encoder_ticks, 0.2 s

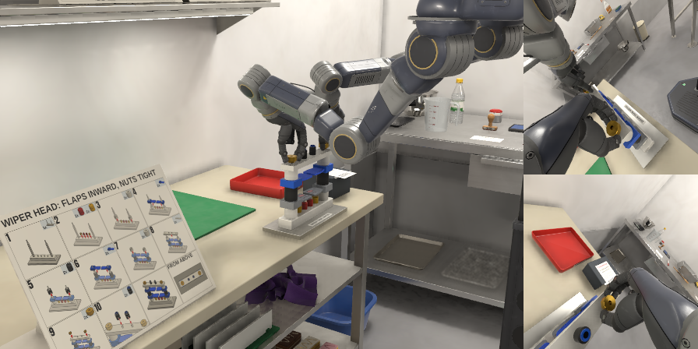R joints 18 71 -89 81 42 -112 127, 520 -144 1090, 0 0 -100, 37 -93 0, 25, tips 15 25 124, 24 64 125, 6 67 125, -10 40 66, -22 39 60. L joints -16 48 15 61 27 -112 -90, 520 36 1091, 0 0 -100, 28 96 0, 23, tips 15 -26 124, 24 -65 126, 7 -64 126, -10 -40 65, -21 -39 59. Torso joints 783. Base. Camera -316 1422 1509, 54 -80 -28, -83 -56 0
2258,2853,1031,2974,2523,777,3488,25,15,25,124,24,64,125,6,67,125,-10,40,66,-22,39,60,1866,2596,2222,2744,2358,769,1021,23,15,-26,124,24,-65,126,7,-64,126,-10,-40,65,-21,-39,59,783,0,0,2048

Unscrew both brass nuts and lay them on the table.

2295,2863,999,3030,2507,827,3419,8,16,35,123,23,64,125,6,64,124,-10,40,63,-21,40,58,1849,2560,2248,2812,2351,802,1104,8,16,-38,121,23,-59,124,6,-59,123,-10,-40,62,-20,-39,56,783,0,0,2048
